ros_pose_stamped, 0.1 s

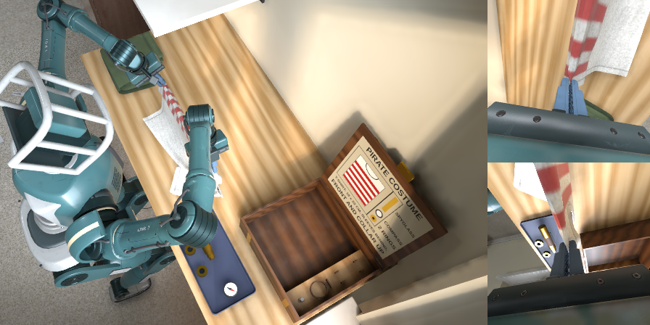R 387 -156 206, -1 -29 -96, 100 0 -1, 4. L 389 232 163, 42 0 -91, -91 0 -42, 3. Base. Camera 180 -614 1284, 25 36 -90, 88 -48 5
right_pose: {position: {x: 0.3875, y: -0.1561, z: 0.2062}, orientation: {x: 0.699, y: 0.700, z: -0.107, w: 0.101}}
right_gripper: {position: 0.0037}
left_pose: {position: {x: 0.3890, y: 0.2318, z: 0.1631}, orientation: {x: -0.689, y: 0.691, z: -0.153, w: 0.154}}
left_gripper: {position: 0.0033}
base: {forward: 0.0000, left: 0.0000, turn_left: 0.000}

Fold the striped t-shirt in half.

right_pose: {position: {x: 0.4044, y: -0.1571, z: 0.1892}, orientation: {x: 0.702, y: 0.696, z: -0.108, w: 0.106}}
right_gripper: {position: 0.0001}
left_pose: {position: {x: 0.4060, y: 0.2328, z: 0.1451}, orientation: {x: -0.689, y: 0.691, z: -0.154, w: 0.155}}
left_gripper: {position: 0.0007}
